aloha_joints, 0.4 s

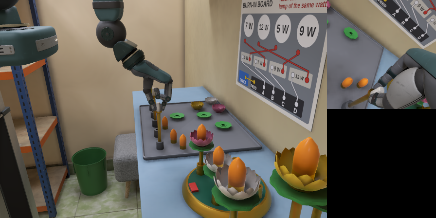R joints 12 40 140 -38 0, 449 -68 943, 0 0 -100, 98 -21 0, 1, tips 15 34 124, 16 56 126, 7 43 68. Torso joints 790. Base. Camera 371 -736 1193, 12 92 -36, 99 -15 -3
[0.211, 0.706, 2.451, -0.659, 0.004, 0.01, 0.015, 0.034, 0.124, 0.016, 0.056, 0.126, 0.007, 0.043, 0.068, 0.790, 0.000, 0.000, 0.000]

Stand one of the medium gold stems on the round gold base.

[0.231, 0.582, 2.428, -0.513, 0.002, 0.01, 0.016, 0.045, 0.121, 0.018, 0.045, 0.122, 0.007, 0.043, 0.065, 0.790, 0.000, 0.000, 0.000]
